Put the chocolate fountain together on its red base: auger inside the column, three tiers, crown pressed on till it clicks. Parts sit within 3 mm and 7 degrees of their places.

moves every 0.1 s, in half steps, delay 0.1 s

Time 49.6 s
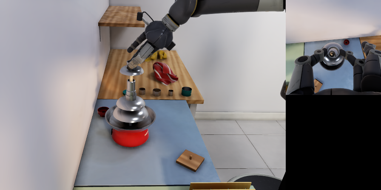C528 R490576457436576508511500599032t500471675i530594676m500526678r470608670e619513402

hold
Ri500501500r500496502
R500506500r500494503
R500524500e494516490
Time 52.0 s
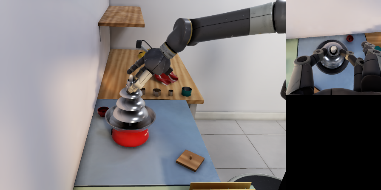C528 R490598457436576508511498599038t500468676i530595677m500530678r470595676e615520400

Rt500480500i500517491m500524499r500519489
Rt500484500i500516490m500518500r500519488
Ri500516489m500509500r500516489
Ri500507494r500512491
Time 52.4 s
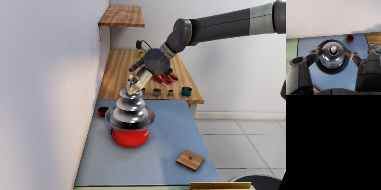C528 R490599457436577508511498599069t500454676i530610669m500546678r470609669e615520400

R500490500i500507494m500499500
R500468500i500505496r500503497e507494499
R497442505i500506495e509486505
R488422514r500501499e502478517
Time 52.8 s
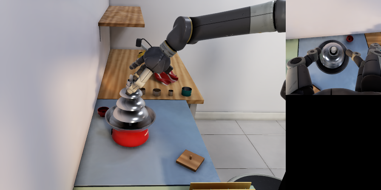C528 R490596457436577508511499599079t500448676i530616665m500551678r470624658e616520399

R472430535500498500500i500505496r500504496e481482535
R450466562501494498500i500505496e448498558
R434504578499492497500i500505496e427516574
R431526583498492499500i500503497r500503497e422526580
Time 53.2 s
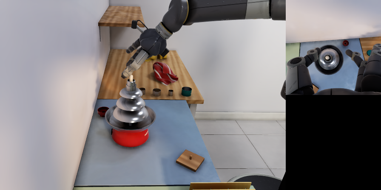C528 R484582464436577508509498600079t500448676i530622660m500550678r470622660e611517407

R436540579497492501500e426534580
R439552574497490501500e433542580
R445566568500490500500
R450576562500490500500r500503497
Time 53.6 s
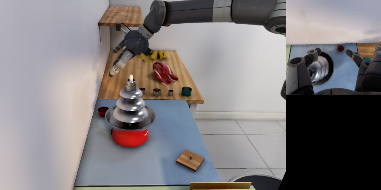C528 R470591481438578503503499600079t500448676i530624657m500550678r470621660e594525425

R458586552499490502500
R463594546499490502500
R469600535499492502500r500503497e466564554
R477604526499492502500e471568544
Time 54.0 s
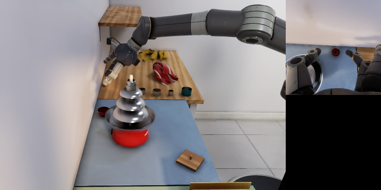C528 R461606492438579498496499600079t500448676i530625657m500550678r470620661e583537441

R486602517499494502500e476562535
R491592511499496502500r500503497e484552525
R495576504499496502500
R499556502r500503497
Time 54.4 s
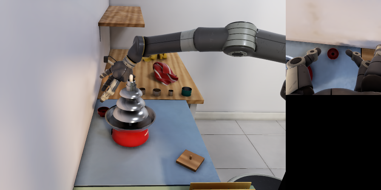C528 R456630498439579494490500600079t500448676i530625657m500550678r470619662e578551449

R501536503500500500500r500507494
R500516500
hold
hold
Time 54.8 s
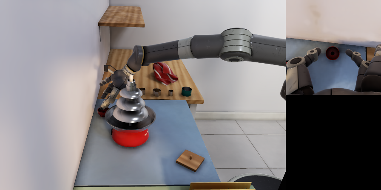C528 R456639498439579493489500599079t500448676i530625657m500550678r470622660e577555451

hold
R502532501t500501500m500498500
R502562501t500505500i500497502m500493500r500499501
R500562500t500502500i500500501m500497500r500499500
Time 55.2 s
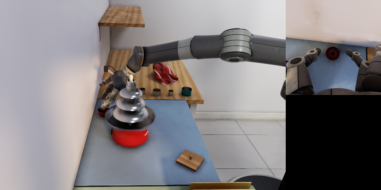C528 R456641498439579493489500599079t500448676i530625657m500550678r470625657e577556452

R501540498t500507499i500497503m500490499r500498502
R503520499t500500501i500502499m500501500r500502498
Rt500499500
Rr500503497
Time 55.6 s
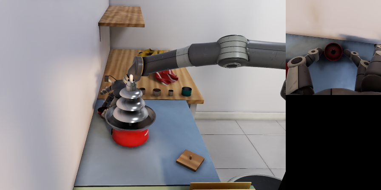C528 R456651498439579493489500599068t500453675i530623658m500543677r470621660e576561453

Rt500499500r500503497
Rt500504500m500496500r500502498
R497502501t500512500m500488500
Rt500512500
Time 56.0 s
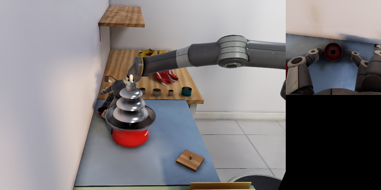C528 R456651498439579493489500599069t500452676i530625657m500545678r470622659e576561453

Rt500507500m500494500
Rt500506499i500499501m500492499r500501499
Rt500512497i500496504m500480495r500498501
Rt500520495i500492507m500469490r500495504
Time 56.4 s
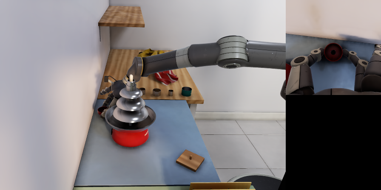C528 R456651498439579493489500599054t500460676i530624657m500537678r470622660e576562453

R500496500t500521494i500491507m500469489r500493505
R500476500t500523494i500492506m500468490r500494504e502490492
R500450500t500522494i500492506m500469490r500496503e506476485
R505422496i500492505e507458479
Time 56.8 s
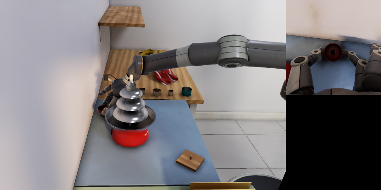C528 R456648498439579493489500599050t500461675i530614666m500535677r470608670e577561453

R508400490i500492505r500502499
R510392485i500493504m500470491
R515392481i500493504
R522396476t500521495i500493504r500499500
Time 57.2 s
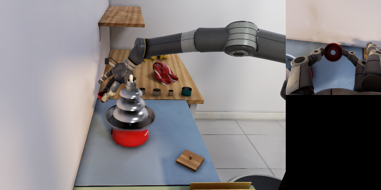C528 R458627495438578493489500599050t500461675i530605671m500535677r470608670e579549448

R527398467e528434458
R530402462i500496502r500498501e532438454
R535406458t500520495m500470491r500495503e538436455
R540410451i500498501r500494503e545436452
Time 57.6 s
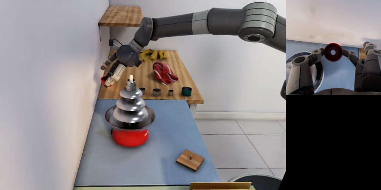C528 R464605488438578494489500599050t500462675i530599675m500535677r470607671e585534439

R545414447i500498501m500471491e550438450
R549420440r500497502e556440448
R553426438r500496502e560444449
R555434432i500499500e564448446
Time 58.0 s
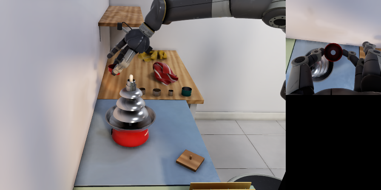C528 R474586476438578493489500599050t500462675i530597676m500535677r470601674e596520428

R559446430r500499500
R555464432i500499500r500498500
R549484440
R534506459i500499500r500497501
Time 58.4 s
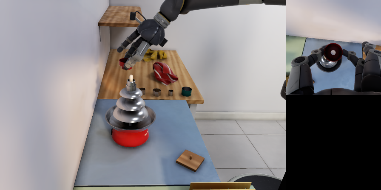C528 R486576462438578493489500599050t500462675i530596676m500535677r470597675e611509416

R517518477
R507516492
hold
hold
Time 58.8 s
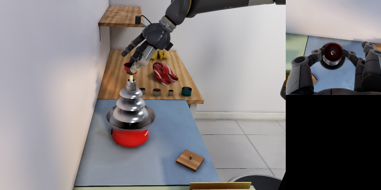C528 R490579457439579493489500599050t500462675i530595676m500535677r470595676e616507412

hold
R500502500
R501504498502500501500
R501508498
R498510499
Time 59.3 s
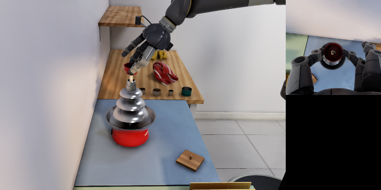C528 R490579457439579494489500599050t500462675i530595676m500535677r470595676e616507412

R500510500
R500510500
R500510500
R500512500
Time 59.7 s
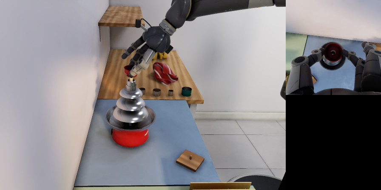C528 R490581457438579494489499599050t500462675i530595676m500535677r470595676e616508411

R500512500
R500510500
R500510500e497508494
R500512500
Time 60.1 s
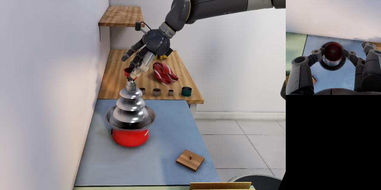C528 R490584457438579494489499599050t500462675i530595676m500535677r470595676e615508411

R500512500
R502510501
R502510501
R500510500
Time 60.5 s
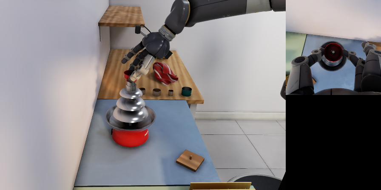C528 R490586457439579494489499599050t500462675i530595676m500535677r470595676e614510411

R500512500
R500512500
R500510500
R500510500
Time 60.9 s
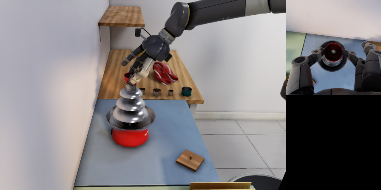C528 R490589457438579494489499599050t500462675i530595676m500535677r470595676e614510410

R502512501
hold
hold
Rt500519495m500472492
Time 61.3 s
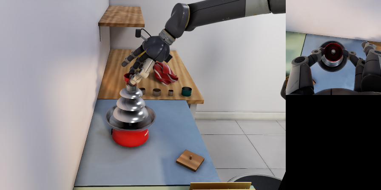C528 R490589457438578494489499599050t500462675i530595676m500535677r470595676e614510411

R500510500t500509498m500486497
R500512500t500499500m500500501
R500510500t500498500m500501500
R500504500t500497500m500502500
R500488500t500496500m500503499
R502474501t500491500i500510495m500509500r500510495
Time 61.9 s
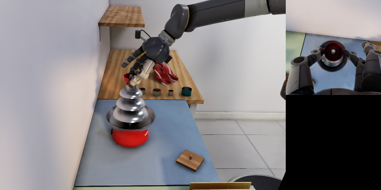C528 R490590457439579494489499599056t500459675i530595676m500538678r470595676e614511410

R511452501t500485500i500517491m500516500r500519489
R524436502i500517491m500513500r500520488
R542436503t500492500i500516489m500508500r500518488e545464497
R554446505i500514490r500511492e552464497
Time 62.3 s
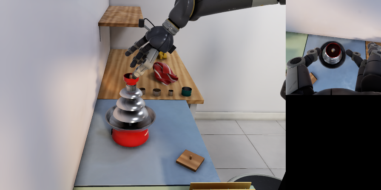C528 R494579457438578494489499599082t500446676i530611667m500552678r470613666e618506411

R554458505i500511491r500508494e551464498
R548466504r500505496
R537474504
R524482502i500505496
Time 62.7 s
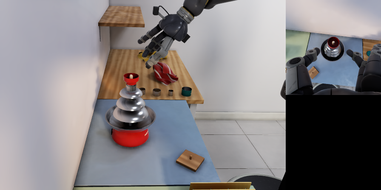C528 R505570458438578494489499599085t500445676i530621661m500553678r470624657e629498411

R513490501i500505496
R504498500
hold
hold
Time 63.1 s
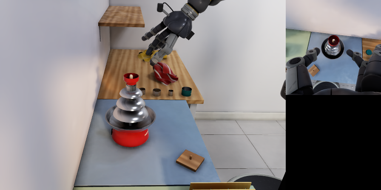C528 R508568458438578494489499599085t500445676i530624658m500553678r470625657e633496411

hold
hold
hold
hold
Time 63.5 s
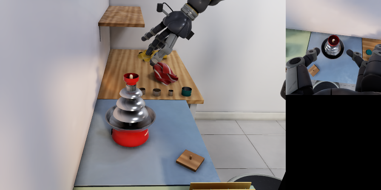C528 R508568458438579494489499599085t500445676i530623658m500553678r470625657e632496411

hold
hold
hold
hold
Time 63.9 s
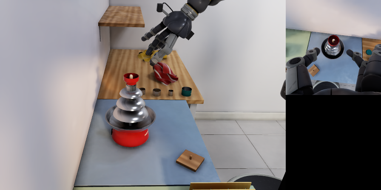C528 R508568458438579494489499599085t500445676i530623658m500553678r470625657e632496411

done
